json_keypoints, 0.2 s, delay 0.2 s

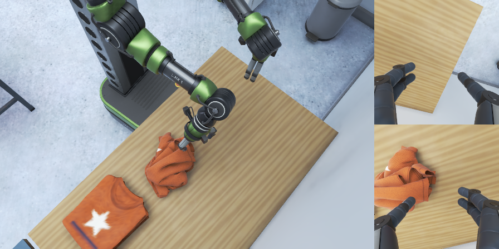R 554 -273 124, 0 1 -100, 35 94 0, 80, tips 0 -49 146, 12 48 147, -12 48 147. L 571 58 185, 0 -1 -100, -14 99 -1, 80, tips 0 49 146, 12 -48 147, -12 -48 147. Base. Camera 706 -540 1102, -20 28 -94, 80 60 1
{"right": {"points": [554.1, -273.8, 243.5, 536.5, -319.8, 123.3, 571.0, -226.5, 123.7], "thumb": [0.0, -48.9, 145.6], "index": [11.5, 47.7, 146.7], "middle": [-11.5, 47.7, 146.7]}, "left": {"points": [570.8, 59.1, 304.9, 564.3, 107.7, 184.5, 578.1, 8.9, 185.2], "thumb": [0.0, 49.1, 145.9], "index": [11.5, -47.8, 147.0], "middle": [-11.5, -47.8, 147.0]}, "base": [0.0, 0.0, 0.000]}

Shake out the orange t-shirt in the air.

{"right": {"points": [550.8, -286.8, 236.3, 558.5, -336.6, 116.4, 543.7, -237.5, 116.1], "thumb": [0.0, -49.2, 145.6], "index": [11.5, 48.1, 146.7], "middle": [-11.5, 48.1, 146.7]}, "left": {"points": [567.6, 73.8, 329.6, 584.5, 121.0, 209.6, 550.2, 27.0, 209.6], "thumb": [0.0, 49.1, 146.1], "index": [11.5, -48.1, 147.0], "middle": [-11.5, -48.1, 147.0]}}
